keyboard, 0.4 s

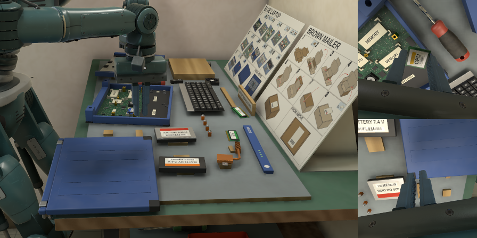R -76 382 1004, 1 100 0, -97 1 -25, 8. L -119 416 1465, 1 100 1, 79 -1 62, 34. Base. Camera 506, 1 37 93, 100 -3 0

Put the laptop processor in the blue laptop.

L> a38 f5 s87 e26 x12
